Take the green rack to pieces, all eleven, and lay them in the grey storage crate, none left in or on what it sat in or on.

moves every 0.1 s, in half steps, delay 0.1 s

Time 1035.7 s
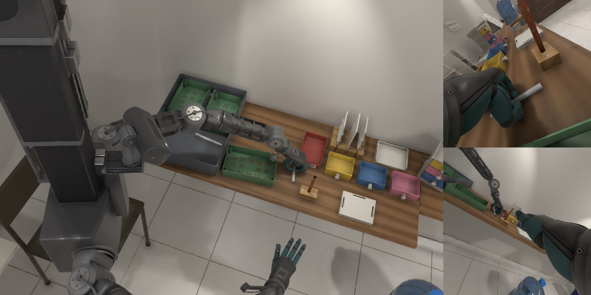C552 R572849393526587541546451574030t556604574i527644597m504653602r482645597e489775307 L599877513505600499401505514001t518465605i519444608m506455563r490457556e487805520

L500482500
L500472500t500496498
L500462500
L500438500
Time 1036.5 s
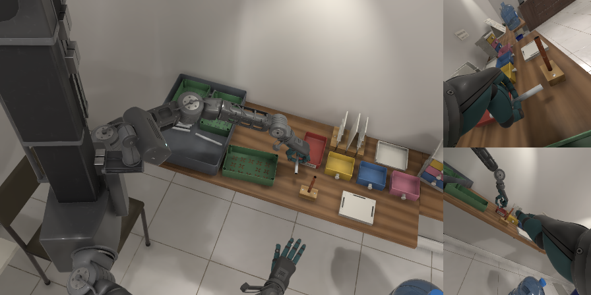C552 R572849393526587541546452574030t556604574i527644597m504653602r482645597e489775307 L599857513505600499401505514001t518466606i519444608m506455563r490457555e484794524

L500458500
L500480500
L500494500
hold
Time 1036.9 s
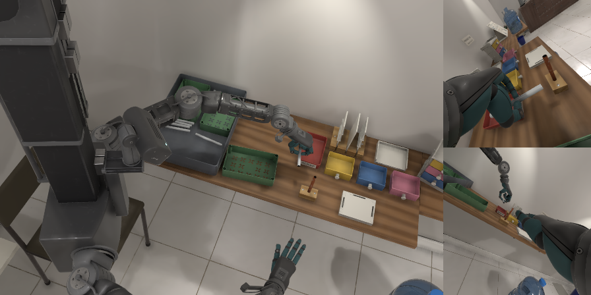C552 R572849393526587541546452574030t556604574i527644597m504653602r482645597e489775307 L599846513505600499401505514001t518466606i519444608m506455563r490457555e484789525

hold
hold
hold
B500500504
B500500517
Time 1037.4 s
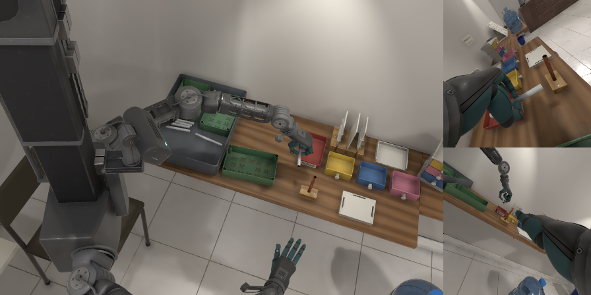C552 R572849393526587541546452574030t556604574i527644597m504653602r482645597e489775307 L599846513505600499401505514001t518466606i519444608m506455563r490457555e484789525

B500500535
B500500551
B500500560
B500500564
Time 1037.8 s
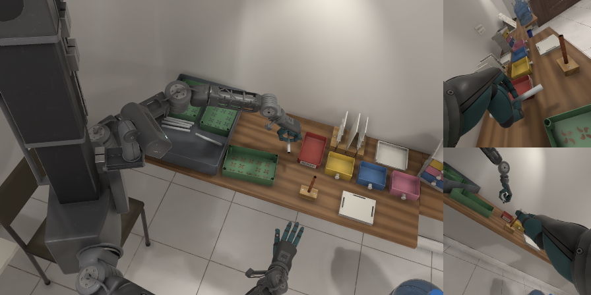C552 R574849412521587544537452579030t556604574i527644597m504653602r482645597e499775315 L586846534505600500400505503001t518466606i519444608m506455563r490457555e473789531

B500500562
B500500553
B500500539
B500500521
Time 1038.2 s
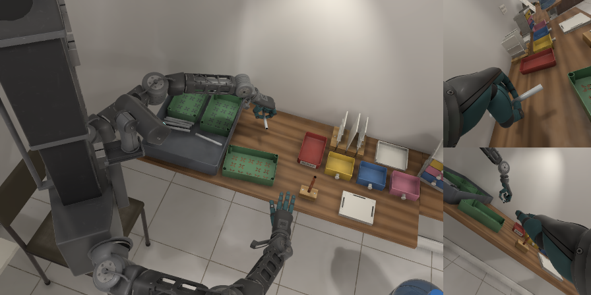C552 R572849443512588547522452585030t556604574i527644597m504653602r482645597e518774336 L562846565505600501401505484001t518466606i519444608m506455563r490457555e448789542

hold
hold
hold
hold
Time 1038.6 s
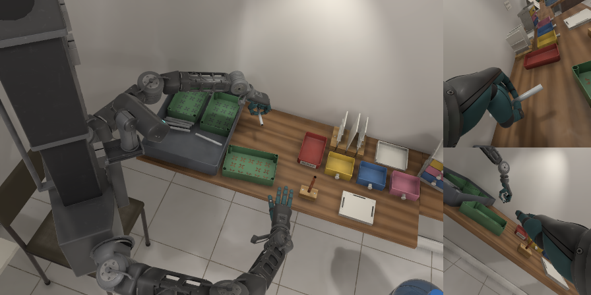C552 R572849444512588547521452585030t556604574i527644597m504653602r482645597e519775336 L560846566505600501402505483001t518466606i519444608m506455563r490457555e447789542

hold
L489498500501496499500
L475498497503488497500
L452498497504480496500
